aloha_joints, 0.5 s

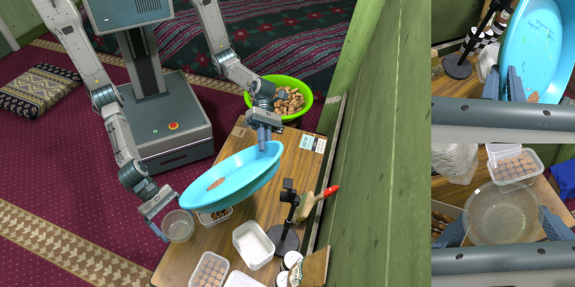R joints 23 -9 66 20 -43 143, 758 -78 107, 71 37 -60, 46 -89 0, 97. L joints 11 12 98 -135 42 0, 696 239 261, 87 -39 -30, -20 -84 51, 10. Torso joints 419. Camera 1168 -71 927, -62 20 -76, 36 93 -5
[0.193, 0.211, 1.708, -2.351, 0.741, -0.003, 0.09, 0.408, -0.150, 1.157, 0.356, -0.747, 2.502, 0.88, 0.419]

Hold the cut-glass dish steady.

[0.437, 0.023, 1.397, -2.159, 0.694, -0.518, 0.00, 0.393, -0.145, 1.169, 0.462, -0.727, 2.397, 0.84, 0.419]
